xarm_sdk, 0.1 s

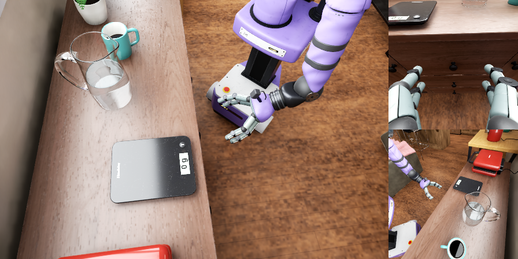R 514 122 746, 58 -58 -57, -70 -71 0, 121, tips 19 -68 147, 18 69 147, -18 69 147, -18 -69 147. Camera 888 241 1401, -38 -25 -89, -62 79 4
arm.set_servo_cartesian([513.6, 122.1, 746.1, -179.8, -55.1, -44.9])
arm.set_gripper_position(814)
arm.move_thumb(18.6, -68.1, 147.1)
arm.move_index(18.4, 68.7, 146.9)
arm.move_middle(-18.4, 68.7, 147.0)
arm.move_ring(-18.4, -68.7, 147.1)

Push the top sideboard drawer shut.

arm.set_servo_cartesian([514.6, 121.1, 746.0, -179.9, -55.1, -44.8])
arm.set_gripper_position(849)
arm.move_thumb(18.6, -74.7, 146.8)
arm.move_index(18.4, 74.2, 147.0)
arm.move_middle(-18.4, 74.2, 147.0)
arm.move_ring(-18.4, -73.8, 147.2)
